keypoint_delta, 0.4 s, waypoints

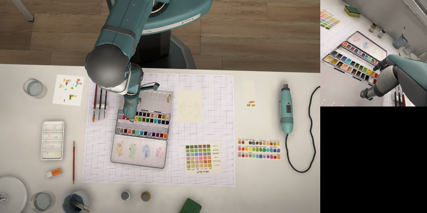R -97 1224 218, 9 99 11, -33 14 -93, 45, tips 16 7 126, 15 91 127, 6 43 72. Camera 2021, 0 98 19, 100 0 0

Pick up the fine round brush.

R500500500509496524491504476t499481497i500514496m500500502
